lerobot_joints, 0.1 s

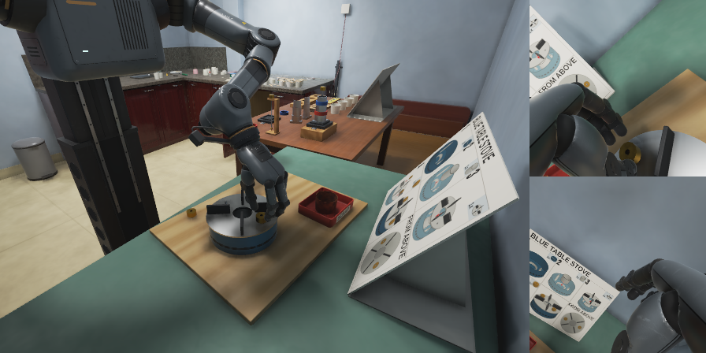R joints 111 35 -66 66 -103 90 -126, 598 70 557, 0 0 -100, 100 0 0, 96, tips 17 -13 122, 29 106 123, 6 107 125, -18 107 121. L joints 58 36 -87 99 23 -64 89, 561 -14 103, -1 0 -100, -99 12 1, 28, tips 17 -25 123, 26 -70 125, 6 -69 125, -13 -40 66. Torso joints 779. Camera 823 -386 424, -50 73 -47, 83 56 -1
{"right_j1.pos": 110.6, "right_j2.pos": 35.2, "right_j3.pos": -65.9, "right_j4.pos": 66.1, "right_j5.pos": -103.1, "right_j6.pos": 89.9, "right_j7.pos": -126.0, "right_grip.pos": 100, "right_thumb_x.pos": 16.8, "right_thumb_y.pos": -12.7, "right_thumb_z.pos": 121.9, "right_index_x.pos": 29.1, "right_index_y.pos": 105.9, "right_index_z.pos": 123.5, "right_middle_x.pos": 5.6, "right_middle_y.pos": 107.0, "right_middle_z.pos": 124.6, "right_ring_x.pos": -18.0, "right_ring_y.pos": 106.8, "right_ring_z.pos": 121.1, "left_j1.pos": 58.5, "left_j2.pos": 35.8, "left_j3.pos": -87.5, "left_j4.pos": 99.0, "left_j5.pos": 22.9, "left_j6.pos": -64.0, "left_j7.pos": 88.6, "left_grip.pos": 29, "left_thumb_x.pos": 17.4, "left_thumb_y.pos": -24.6, "left_thumb_z.pos": 123.1, "left_index_x.pos": 25.6, "left_index_y.pos": -69.6, "left_index_z.pos": 124.9, "left_middle_x.pos": 5.6, "left_middle_y.pos": -69.1, "left_middle_z.pos": 124.8, "left_ring_x.pos": -13.1, "left_ring_y.pos": -40.3, "left_ring_z.pos": 66.3, "t1.pos": 778.7}

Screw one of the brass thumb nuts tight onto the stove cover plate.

{"right_j1.pos": 110.5, "right_j2.pos": 35.3, "right_j3.pos": -66.0, "right_j4.pos": 66.3, "right_j5.pos": -103.1, "right_j6.pos": 89.8, "right_j7.pos": -125.9, "right_grip.pos": 100, "right_thumb_x.pos": 16.8, "right_thumb_y.pos": -12.7, "right_thumb_z.pos": 121.9, "right_index_x.pos": 29.1, "right_index_y.pos": 105.9, "right_index_z.pos": 123.5, "right_middle_x.pos": 5.6, "right_middle_y.pos": 107.0, "right_middle_z.pos": 124.6, "right_ring_x.pos": -18.0, "right_ring_y.pos": 106.8, "right_ring_z.pos": 121.1, "left_j1.pos": 56.2, "left_j2.pos": 24.5, "left_j3.pos": -83.0, "left_j4.pos": 91.4, "left_j5.pos": 23.6, "left_j6.pos": -87.3, "left_j7.pos": 109.6, "left_grip.pos": 29, "left_thumb_x.pos": 17.3, "left_thumb_y.pos": -24.4, "left_thumb_z.pos": 123.1, "left_index_x.pos": 25.4, "left_index_y.pos": -69.5, "left_index_z.pos": 124.9, "left_middle_x.pos": 5.6, "left_middle_y.pos": -69.2, "left_middle_z.pos": 124.9, "left_ring_x.pos": -13.4, "left_ring_y.pos": -41.0, "left_ring_z.pos": 65.7, "t1.pos": 779.8}
